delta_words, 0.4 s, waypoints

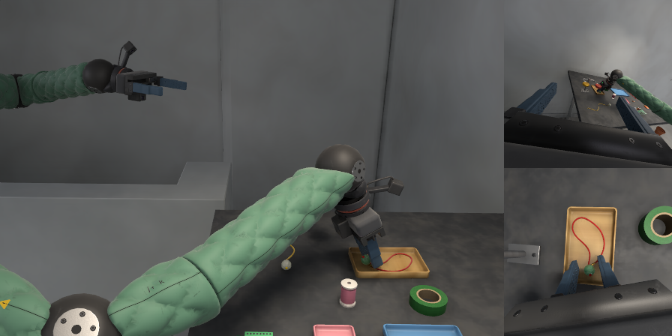R 234 512 803, 37 92 10, 27 0 -96, 36. L -203 261 1165, 93 7 -35, -35 -10 -93, 110. Camera 1358, 0 38 93, 100 0 0

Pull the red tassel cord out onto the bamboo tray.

R left 2 up 8 near 1 tipaway 0 L right 0 tipaway 0
